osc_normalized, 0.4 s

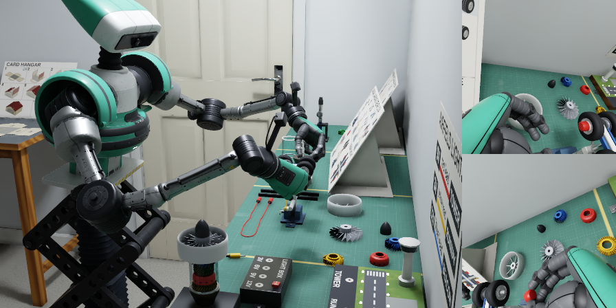R 584 -136 172, -13 93 -35, 88 -6 -48, 6, tips 15 34 124, 24 59 126, 6 51 124, -10 42 57, -22 42 52. L 583 116 148, -13 -81 -57, -97 0 23, 17, tips 16 -31 124, 24 -63 125, 6 -63 125, -9 -40 66, -21 -39 59. Base. Camera 760 -1403 617, -24 93 -29, 97 25 -2

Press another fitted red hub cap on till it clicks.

[0.042, 0.058, -0.094, 0.252, 0.288, -0.158, 1.00, 0.000, 0.000, 0.000, 0.000, 0.000, 0.000, 0.000, 0.000, 0.000, 0.000, 0.000, 0.000, 0.000, 0.000, 0.000, -0.043, 0.041, 0.025, 0.277, -0.288, -0.178, 0.64, 0.000, 0.000, 0.000, 0.000, 0.000, 0.000, 0.000, 0.000, 0.000, 0.000, 0.000, 0.000, 0.000, 0.000, 0.000, 0.000, 0.000, 0.000]
